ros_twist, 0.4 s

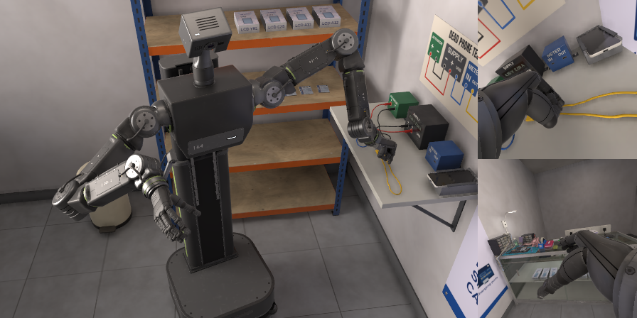R 517 -205 296, 60 61 -52, 80 -52 30, 81, tips 13 -10 103, 18 89 104, 3 90 105, -11 90 102, -24 88 86. L 281 604 40, 18 12 -98, 2 -99 -12, 0, tips 18 -37 68, 15 -40 105, 5 -37 63, -8 -33 56, -19 -32 50. Base. Camera 1234 -362 1026, -74 29 -60, 39 92 -4

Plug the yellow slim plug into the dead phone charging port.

right_twist: {linear: {x: 0.000, y: 0.000, z: 0.000}, angular: {x: 0.00, y: 0.00, z: 0.00}}
right_gripper: {position: 0.081}
right_thumb: {thumb_x: 0.000, thumb_y: 0.000, thumb_z: 0.000}
right_index: {index_x: 0.000, index_y: 0.000, index_z: 0.000}
right_middle: {middle_x: 0.000, middle_y: 0.000, middle_z: 0.000}
right_ring: {ring_x: 0.000, ring_y: 0.000, ring_z: 0.000}
right_little: {little_x: 0.000, little_y: 0.000, little_z: 0.000}
left_twist: {linear: {x: -0.055, y: 0.028, z: -0.012}, angular: {x: 0.12, y: -0.04, z: -0.04}}
left_gripper: {position: 0.000}
left_thumb: {thumb_x: 0.000, thumb_y: 0.000, thumb_z: 0.000}
left_index: {index_x: 0.000, index_y: 0.000, index_z: 0.000}
left_middle: {middle_x: 0.000, middle_y: 0.000, middle_z: 0.000}
left_ring: {ring_x: 0.000, ring_y: 0.000, ring_z: 0.000}
left_little: {little_x: 0.000, little_y: 0.000, little_z: 0.000}
cmd_vel: {linear: {x: 0.000, y: 0.000}, angular: {z: 0.000}}
